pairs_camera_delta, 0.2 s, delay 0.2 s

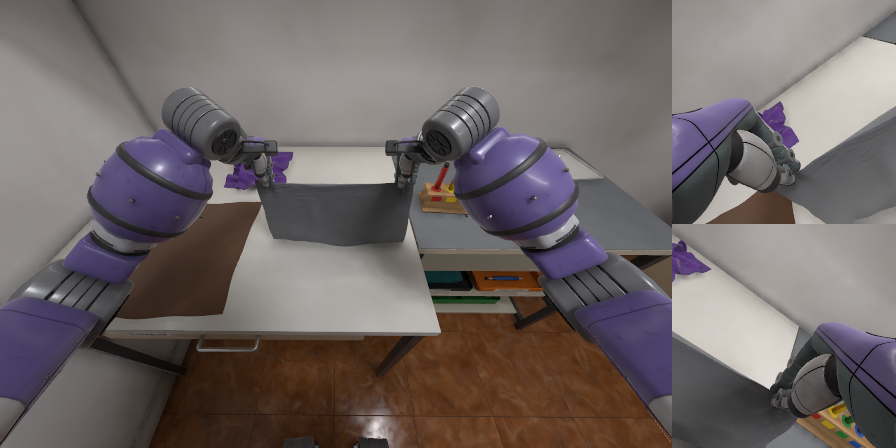R 150 -99 515, 1 59 80, 1 -80 59, 0, tips 15 40 124, 21 51 126, 6 51 125, -12 47 122. L -160 -100 516, 0 59 81, 0 81 -59, 0, tips 14 -40 125, 25 -49 125, 6 -51 125, -11 -43 56. Base. Head 0 49. Camera 1328, 0 -66 -75

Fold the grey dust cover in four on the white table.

R: position x=+0 y=-15 z=-16 rotation rx=+0.7 ry=+0.0 rz=+0.0 thumb thumb_x=+7 thumb_y=+45 thumb_z=-29 index index_x=-3 index_y=-29 index_z=-16 middle middle_x=-1 middle_y=-14 middle_z=-8 ring ring_x=+0 ring_y=+0 ring_z=+0 | L: position x=+0 y=-15 z=-17 rotation rx=+0.6 ry=+0.0 rz=+0.0 thumb thumb_x=+8 thumb_y=-46 thumb_z=-30 index index_x=-9 index_y=+23 index_z=-13 middle middle_x=-2 middle_y=+22 middle_z=-15 ring ring_x=+0 ring_y=+0 ring_z=+0 | base forward=+0 left=+0 turn_left=+0.0
